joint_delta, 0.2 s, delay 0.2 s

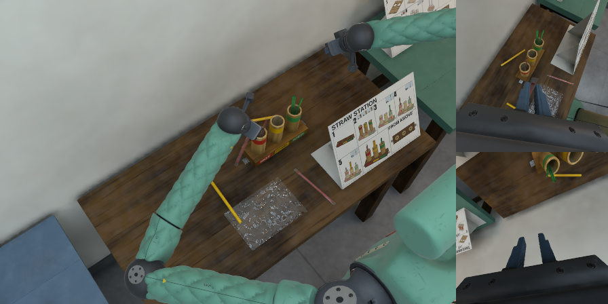R joints 132 60 -138 119 -111 59 -104, 772 -386 445, 53 -11 -84, 21 98 0, 26. L joints 66 39 -63 116 -103 75 -4, 716 6 392, 17 -51 -84, -96 -26 -3, 10. Torso joints 847. Base. Camera 27 617 1876, 39 -29 -87, -60 -80 0

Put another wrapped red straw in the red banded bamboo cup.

R500500500501500501501500 L472425538434466381510490 B500500500
